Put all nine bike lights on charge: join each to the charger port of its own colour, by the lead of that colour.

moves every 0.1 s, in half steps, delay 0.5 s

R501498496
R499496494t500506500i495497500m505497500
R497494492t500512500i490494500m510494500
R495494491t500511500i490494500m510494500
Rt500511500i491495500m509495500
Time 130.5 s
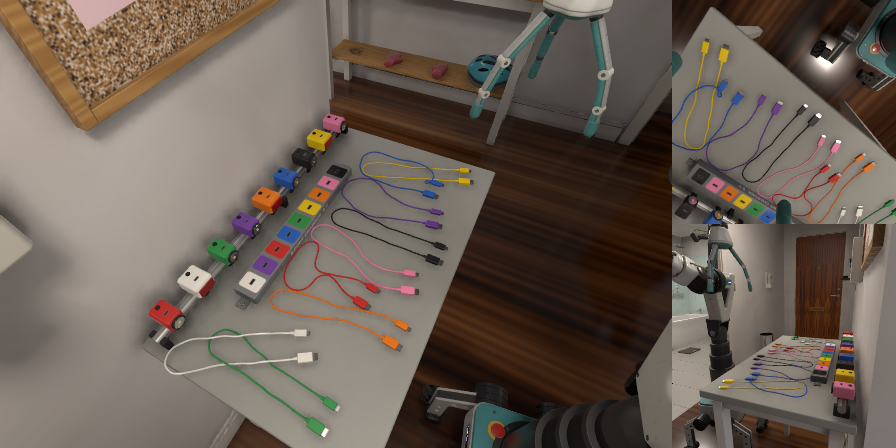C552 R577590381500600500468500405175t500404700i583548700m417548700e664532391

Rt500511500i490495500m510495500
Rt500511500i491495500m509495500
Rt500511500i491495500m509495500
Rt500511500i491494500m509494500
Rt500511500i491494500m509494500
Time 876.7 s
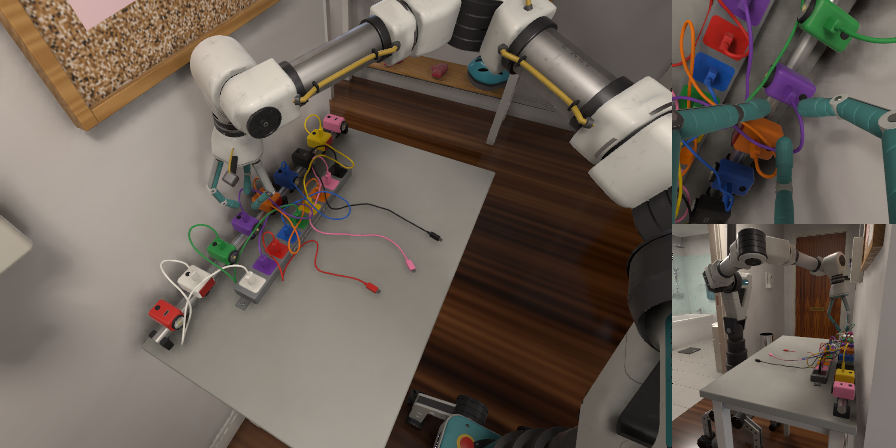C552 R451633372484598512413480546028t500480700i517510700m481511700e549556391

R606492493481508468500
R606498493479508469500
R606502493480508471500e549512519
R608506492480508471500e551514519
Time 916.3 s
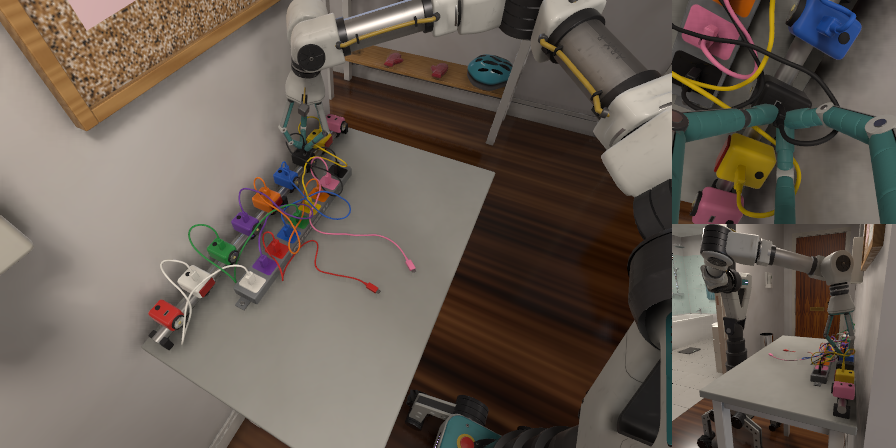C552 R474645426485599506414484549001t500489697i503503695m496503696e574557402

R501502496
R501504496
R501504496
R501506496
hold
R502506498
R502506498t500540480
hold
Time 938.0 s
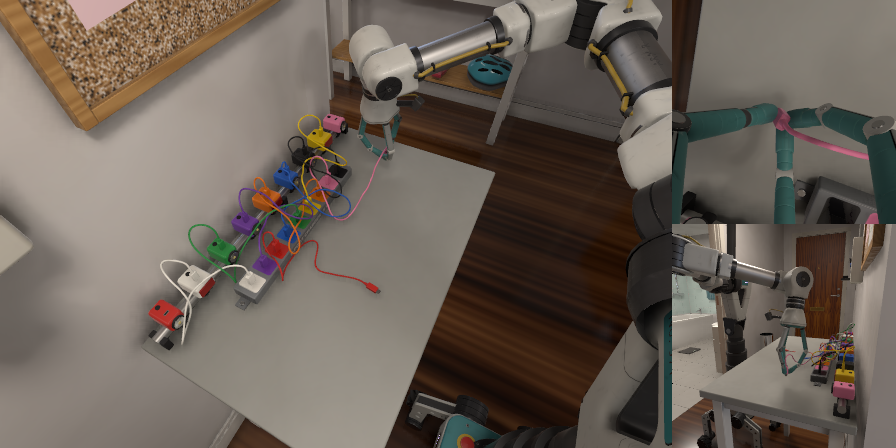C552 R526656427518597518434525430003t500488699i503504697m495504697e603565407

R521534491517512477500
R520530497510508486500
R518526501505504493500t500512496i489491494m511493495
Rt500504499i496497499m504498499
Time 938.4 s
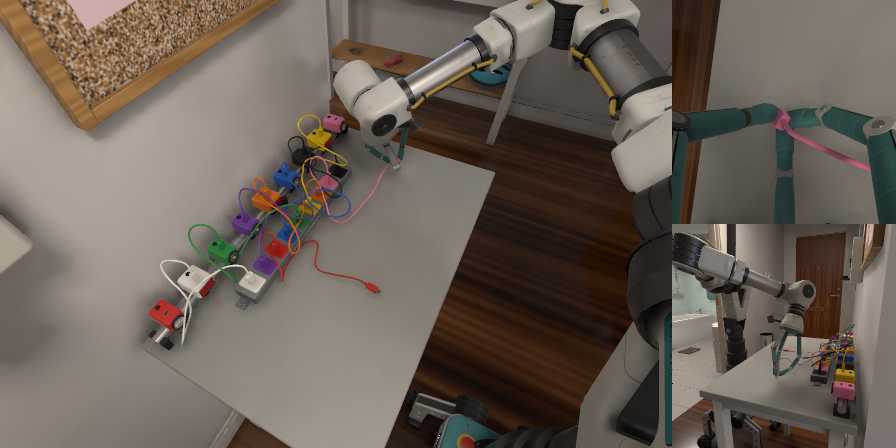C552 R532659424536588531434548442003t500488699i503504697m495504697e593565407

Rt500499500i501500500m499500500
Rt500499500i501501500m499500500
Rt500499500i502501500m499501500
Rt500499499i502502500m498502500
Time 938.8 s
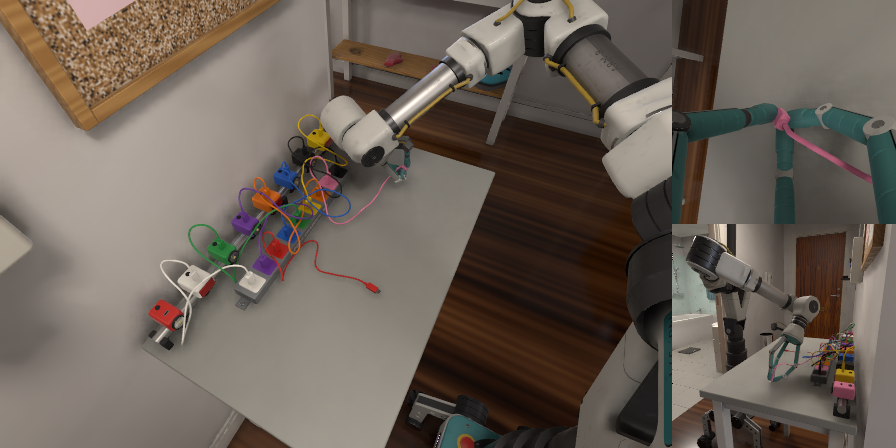C552 R537665423551578537438563453003t500488699i503504697m495504697e582567406

Rt500495500i508505501m494504501
Rt500494500i512506502m491506502
Rt500497501i514507503m489507503
Rt500501500i513507503m489507503
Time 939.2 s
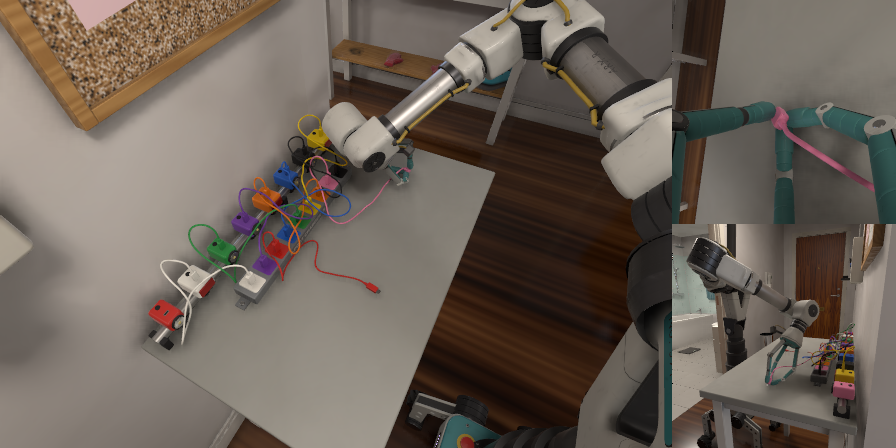C552 R538666423552577538438564454006t500485699i504504697m493504697e582568406

Ri512507503m490507503
R502500498t500501500i510507503m490508503
R502498498i509508503
R502496498i508508503m492508503
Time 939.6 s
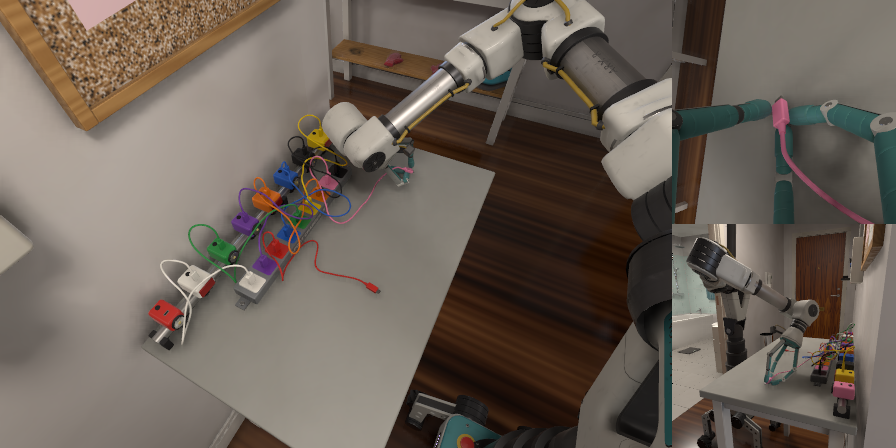C552 R538666423552577538438564454015t500480699i509506697m490505697e582568406

R502494498i507508503m493508503
R504488497502500498500i505507503
R505478495503500495500
R513464490505500493500i502505502m497505502e502484498
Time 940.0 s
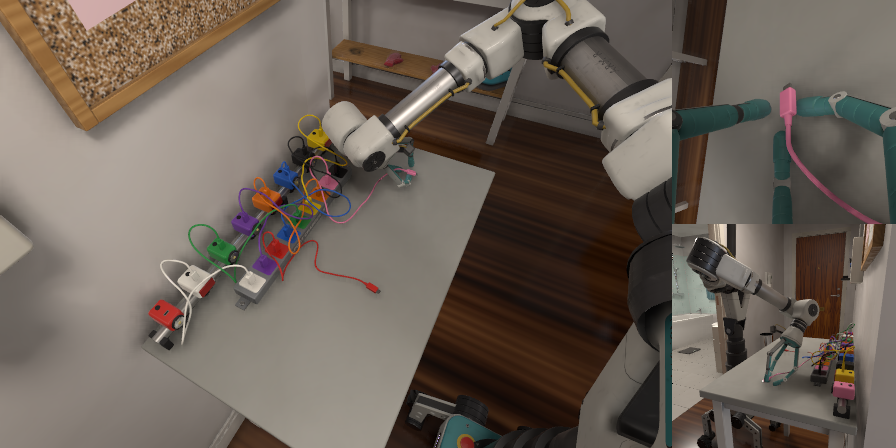C552 R538666423552577538438564454024t500481699i517507698m484507698e582568406

R518450485507500491500i498500500m502499500
R525444480509500491500i494495498m506495498
R529450478508500489500i494494498m506495498
R526462482507500491500m503497499
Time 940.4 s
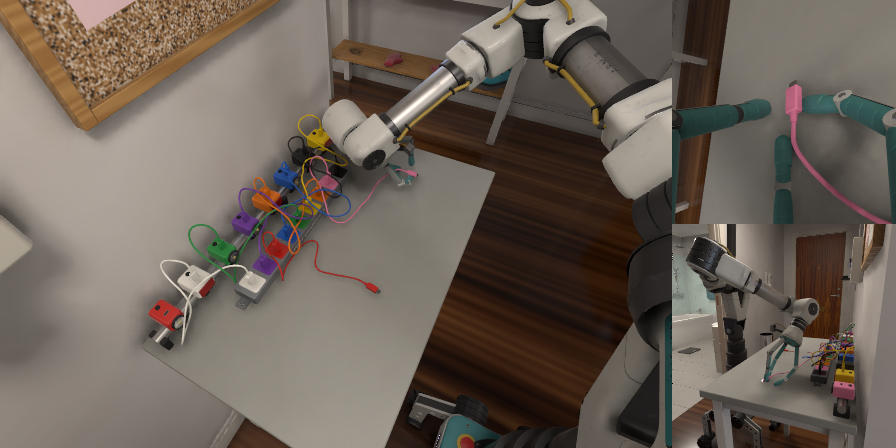C552 R538665423552577538438564454031t500481700i521511700m480511700e583567406

R520472487505500491500
hold
R505490495m501499500
hold
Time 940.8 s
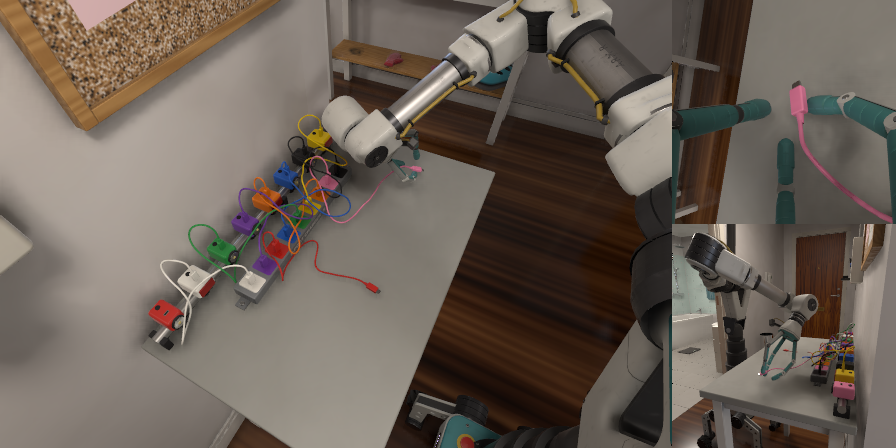C552 R541658422555573541441568457032t500481700i520514701m480513701e583564406

hold
hold
R499502496
R499506496
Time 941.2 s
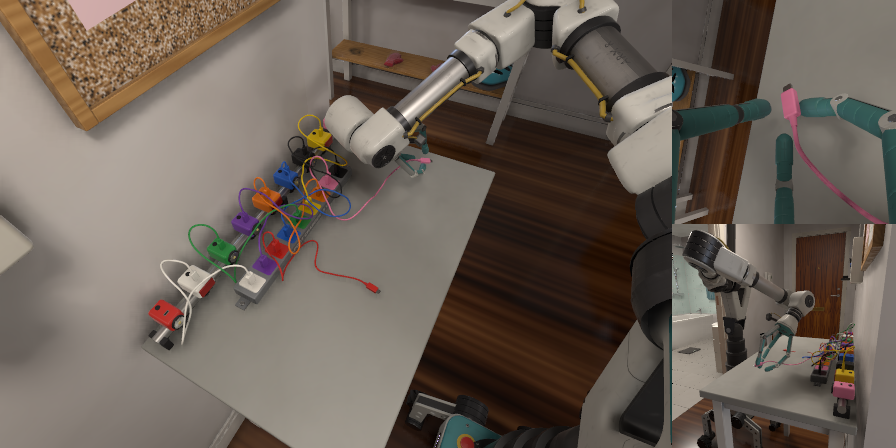C552 R545652420558569543445573459027t500481700i517510700m483510700e584563406

R501514496
R502522498
R502530498
R502534498
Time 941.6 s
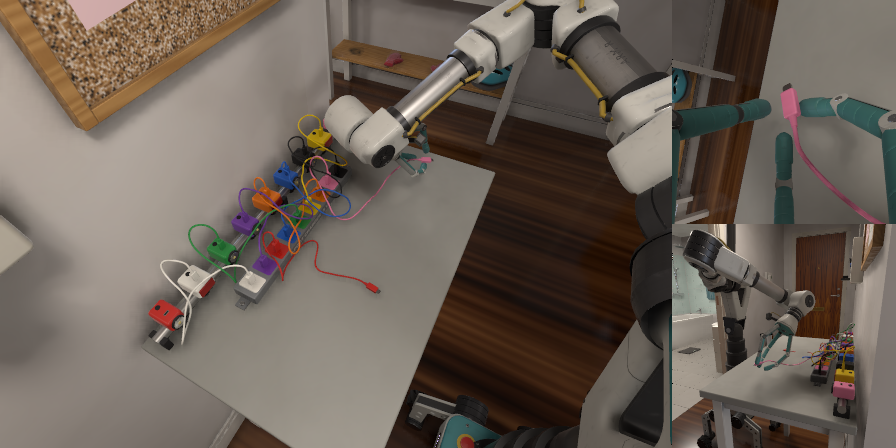C552 R545652420559568543445573459026t500481700i517510700m484510700e584563406

R500536498
R500534498e488512500
R502528498499500504500e496510501
R504522497495500509500
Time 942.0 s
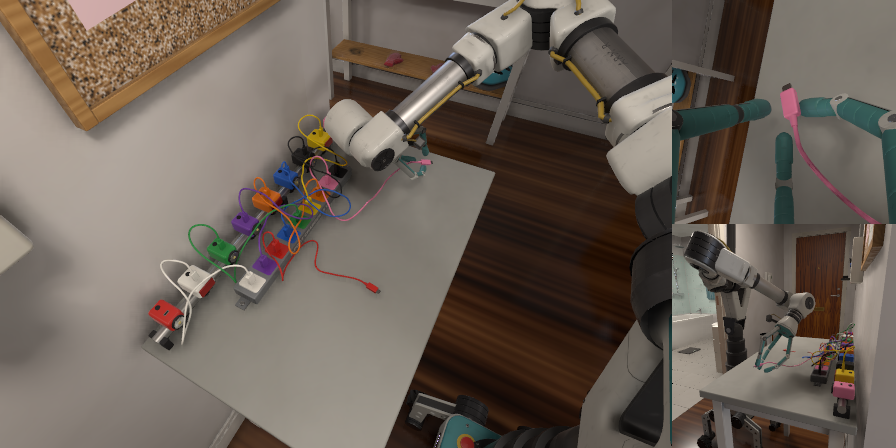C552 R545654420559568543445573459026t500481700i517510700m484510700e584564406

R506512499490500516500
R508506501483500523500
R509500505478500529500
R511496504475500536500e616524505
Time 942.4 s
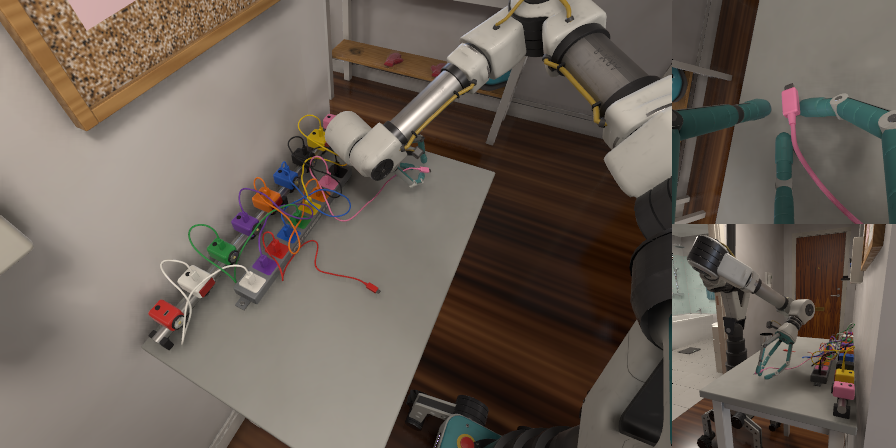C552 R545662420559568543445573459026t500481700i517510700m484510700e581567406

R513494506473500538500e623528500
R513494506473500538500e622530494
R511494506477500534500
R509496505478500529500
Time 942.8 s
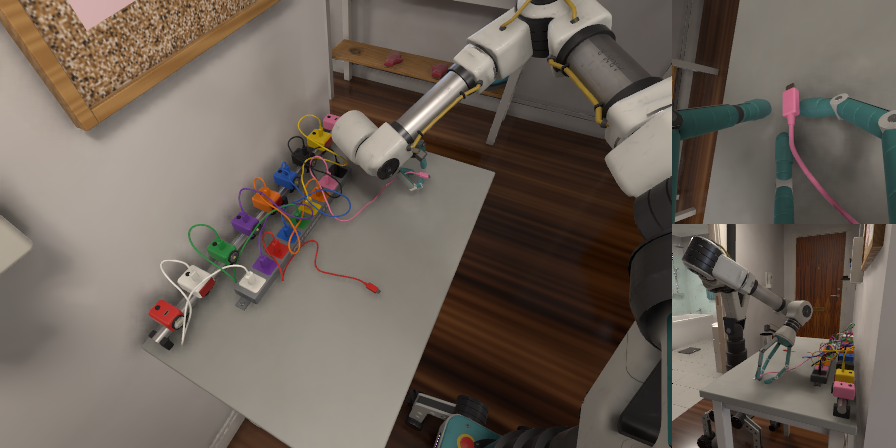C552 R546665420554575540440567455026t500481700i517510700m484510700e587567407

R504496501487500520500
Rm499501500
hold
hold
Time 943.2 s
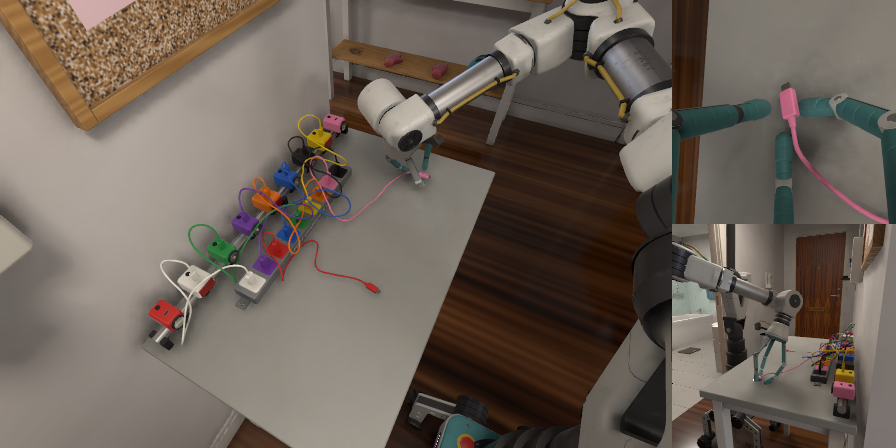C552 R546665420536589526428545447025t500481700i517509700m484509700e607571407

R502496498
hold
R501498496t500497500i503502500m498501500
R499498494
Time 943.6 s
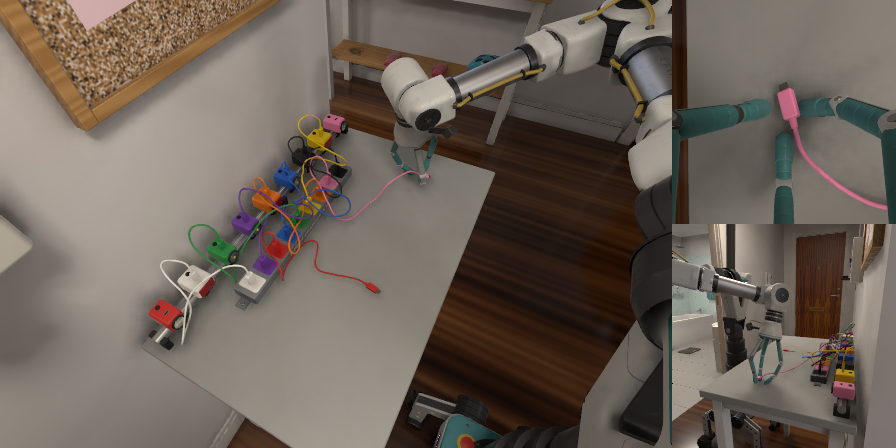C552 R546666420523596517423529443025t500481700i517510700m484509700e619573406

R496498488t500496500i504502500m497502500
R492496485t500496500i504502500m497502500
R489496479t500496500i505503500m496503500
R486496476t500497500i505503500m496503500
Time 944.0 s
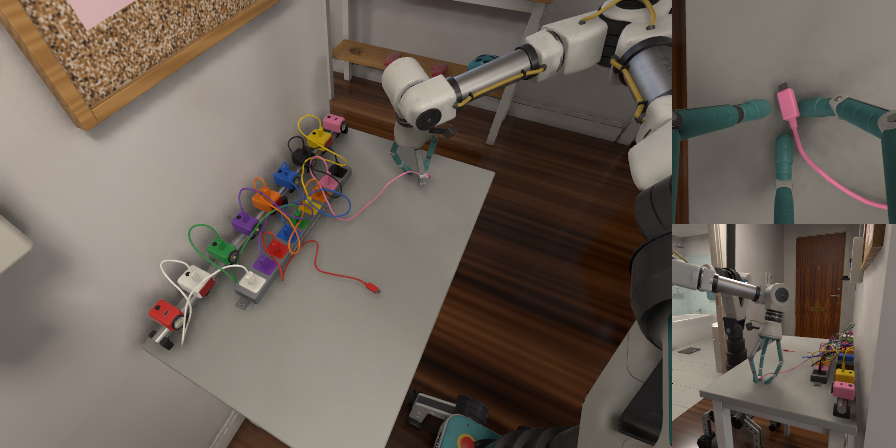C552 R546666420523596517423529443026t500481700i517510700m483510700e619573406

R484496474i503502500m498502500
R484496476m499501500
R487496480
R492498485i499500500
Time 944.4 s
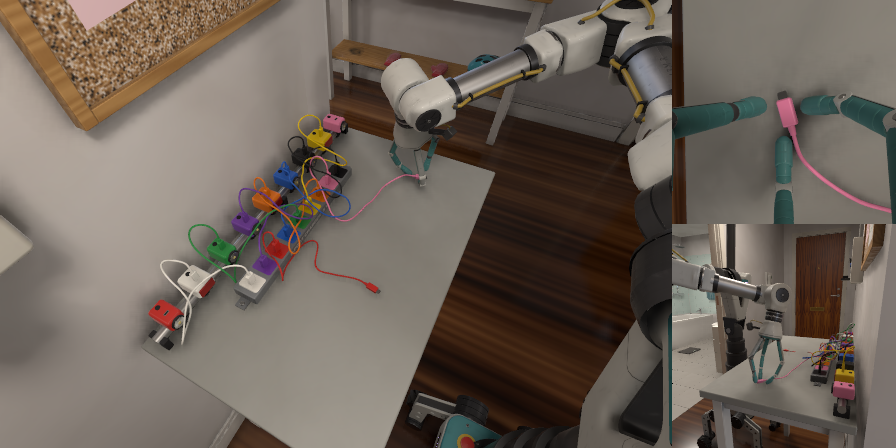C552 R546666419523596517423529443034t500476700i520511700m480511700e618573406

R495498491
R499498494
hold
hold
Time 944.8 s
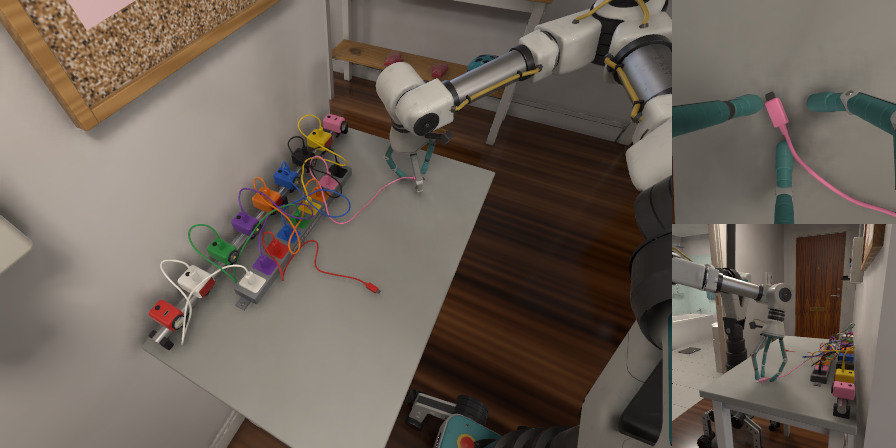C552 R543665416523596517423529443042t500473700i525514700m476514700e615573406

R500496500
R501496504
R499496508
R501496510
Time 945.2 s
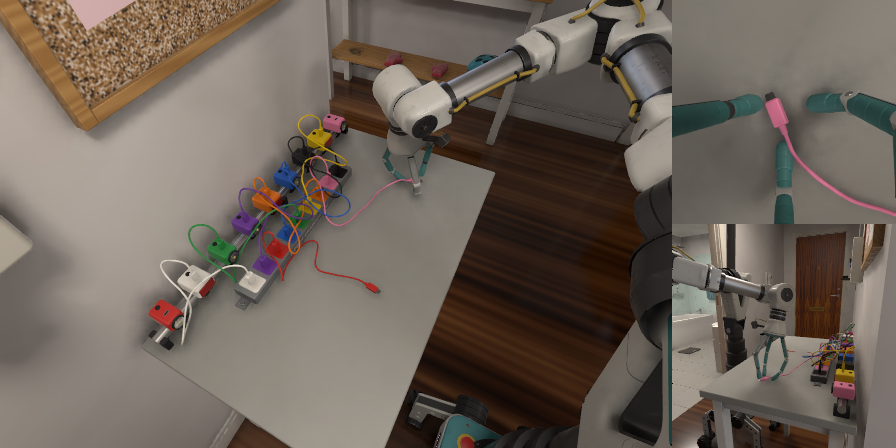C552 R542665414523596517423529443042t500473700i524514700m476514700e614572406

R501492510
R501488506t500503500i498498500m503498500
R500476502500502500500t500506500i496497500m504497500
R502466498502502498500i496497500m504497500
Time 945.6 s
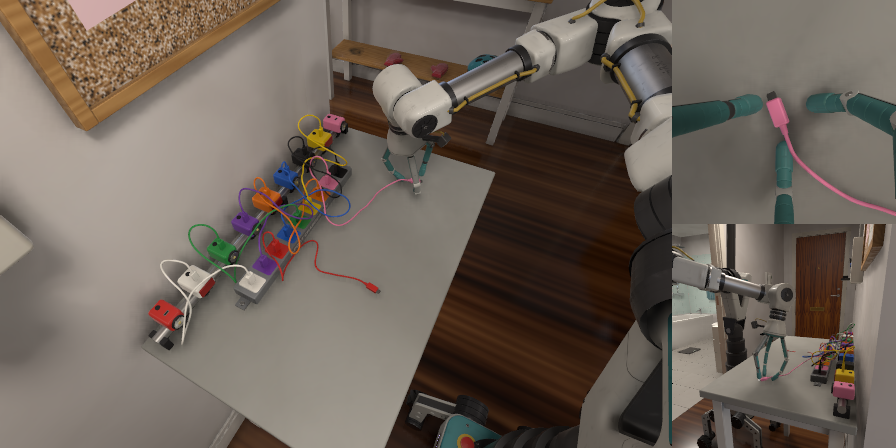C552 R542665414523596517423529443042t500473700i524514700m476514700e614572406

R501462494505510493500t500504500i496498500m504497500
R501466490508518487500t500503499i497498499m504498499
R498472488511524480500t500509498i490495497m510495497e442474506
R498476486513528476500t500502500i498499500m502499500
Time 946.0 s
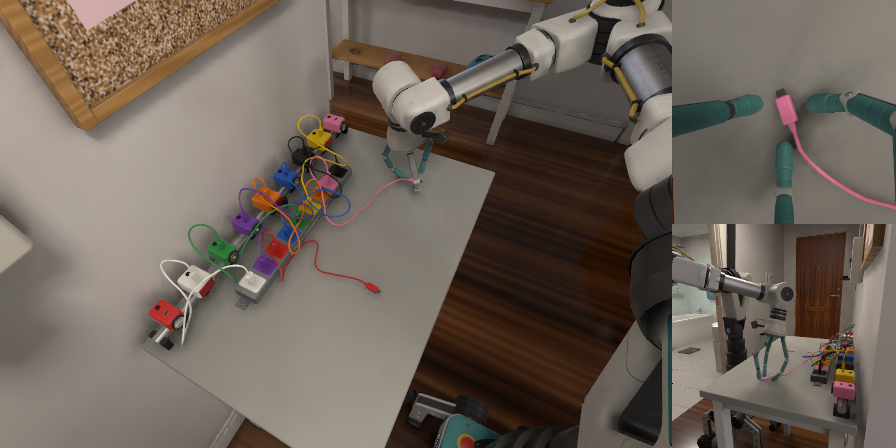C552 R542665416523596517423529443040t500474700i523514700m477513700e614572406

R500478486514530474500t500497501i501501501m498501501
R502478486512532474500
R502482486512532474500
R504484483510532472500
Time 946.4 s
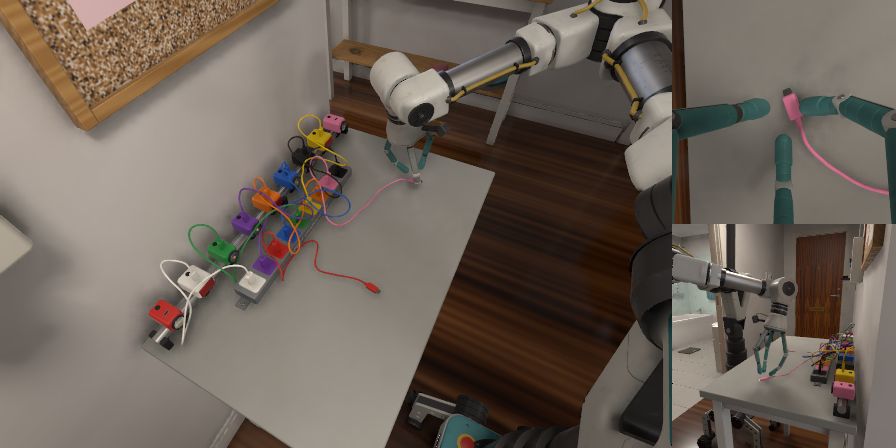C552 R542659416527594518421533447028t500480699i518510699m483510699e612571407

R503486481508530473500
R505488481506530473500
R506492483506528475500
R506496483504526475500
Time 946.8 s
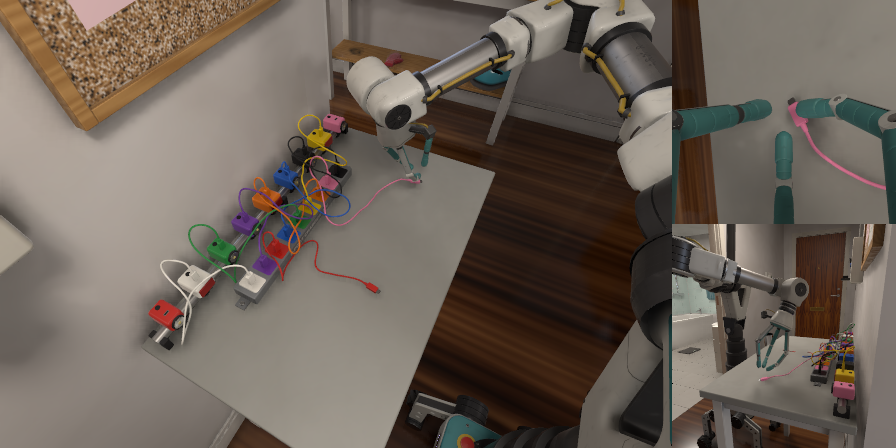C552 R543655414544588519420548464024t500481700i516509699m484509699e600566407

R504500485503522479500
R503500490502518484500
R503500492
hold
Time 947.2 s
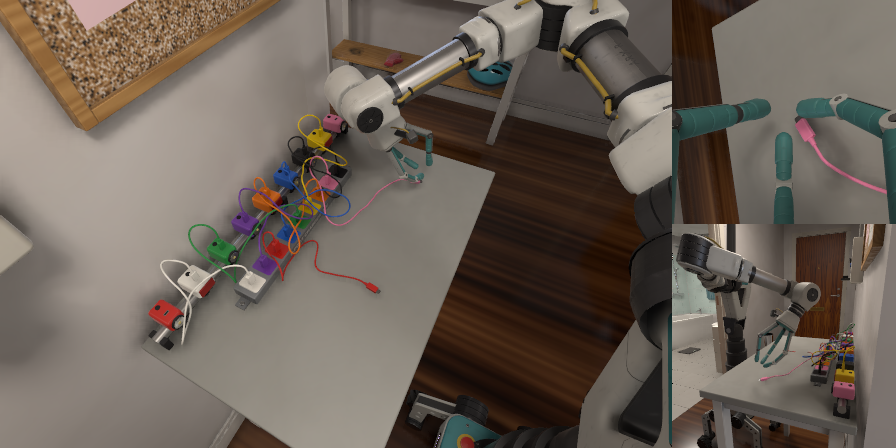C552 R545653411560579514423562482025t500480700i516509699m484509699e588565406

hold
hold
hold
R497504505500502500500t500502500i499499500m502499500
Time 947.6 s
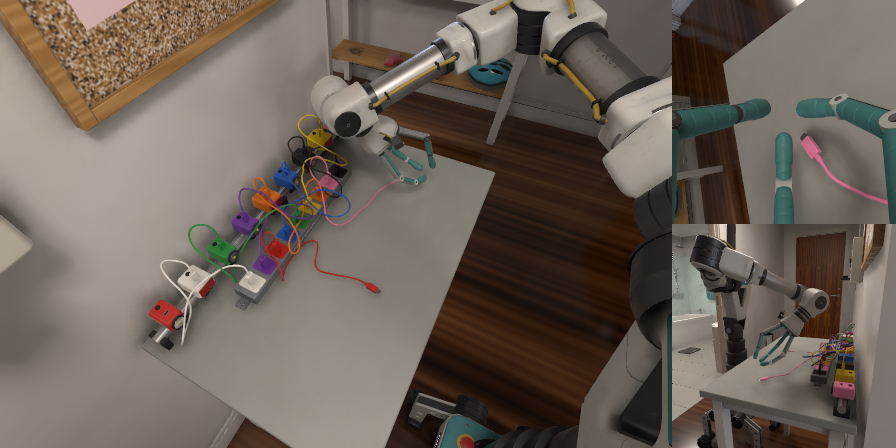C552 R546652409571570506430572494025t500480700i516509699m484509699e580566405

R494510513t500506498i493496498m507496498
R489520524500504500500t500501500i499499500m501500500e479512497
R486528530500506500500t500504499i495497499m505497499e473516496
R486536530500508500500t500499501i502501501m497502501e467520495
R487542524500508500500
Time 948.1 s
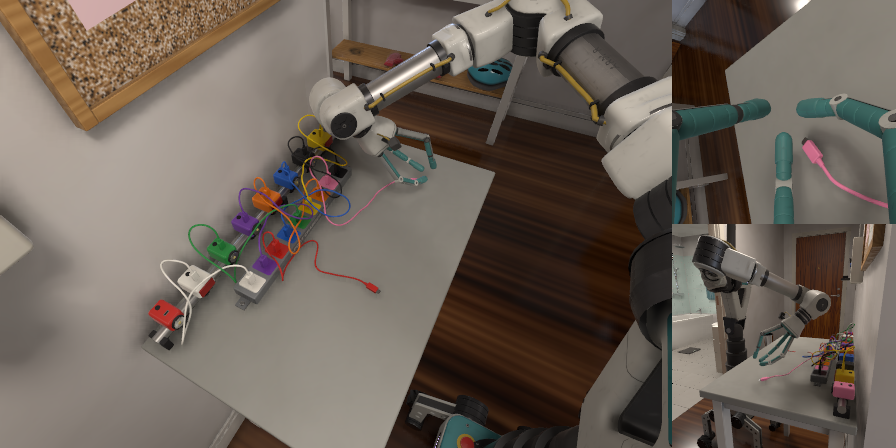C552 R546652408573569505432573495025t500480700i516509699m484509699e579566405

R492544515502506500500i503502501
R497540508502506500500
R500532502502506502500
R500520500t500503500i498499500m501499500
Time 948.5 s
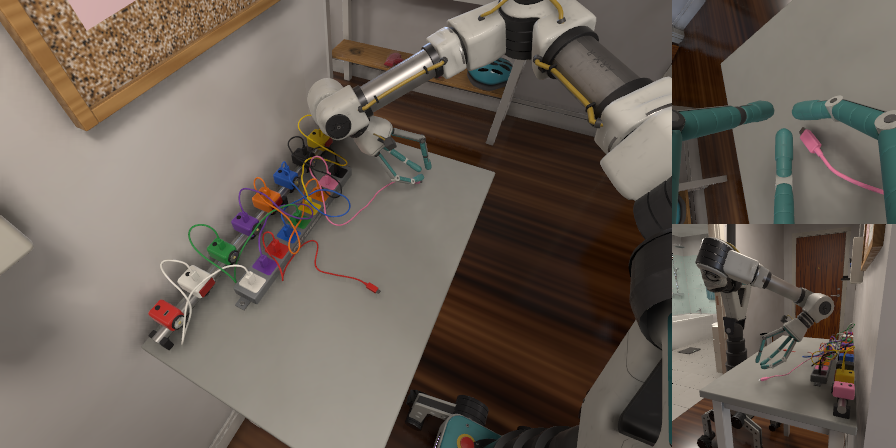C552 R545655412573568503432573497017t500484699i512507698m488507698e576567405

R502510498t500505500i496498500m503498500
R502504498t500505500
R500502498500500500500t500505500i496499501m504499501
R500502498t500505500i500501501m500502501
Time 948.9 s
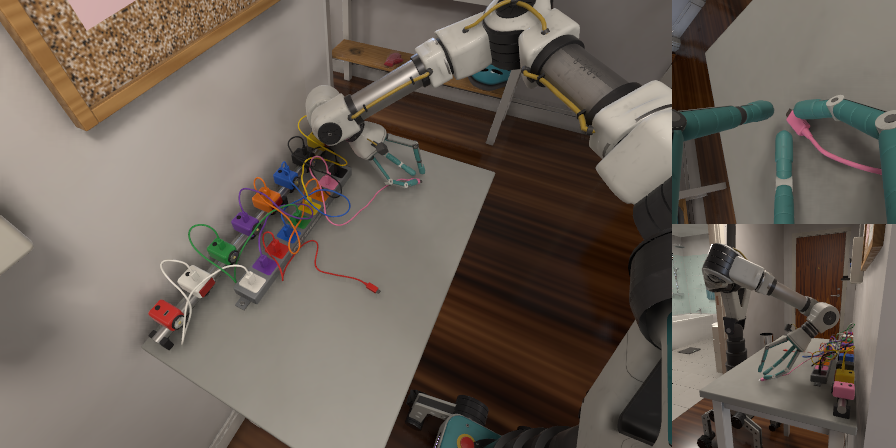C552 R543663415573568500432573500020t500484699i514508699m485509699e572571404

R500504498t500505500i501502500
R499506496t500505500m499503500
R497508496t500501499i496501499m503501499
R497508496t500505498i491498498m509499498
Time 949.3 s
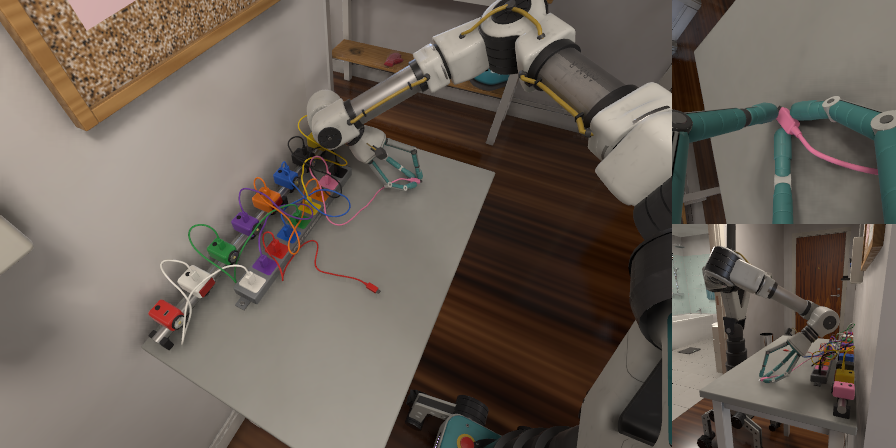C552 R543666416573568499432573501013t500488699i511506699m487506699e571573404

R498508498t500508496i486497496m514497496
R498508498t500510496m514499496
Rm513500497
Rt500509497i487500497
